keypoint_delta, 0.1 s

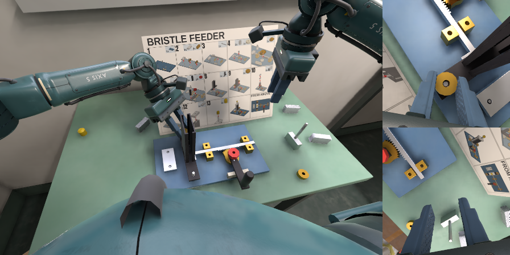R 216 274 348, 0 100 0, 14 0 99, 32. L -25 394 321, 48 82 -31, -54 0 -84, 25. Base. Head -12 50. Camera 1256, 0 77 64, 100 0 0

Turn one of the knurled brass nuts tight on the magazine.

R500500500 L500500498492500489508499514 B500500500
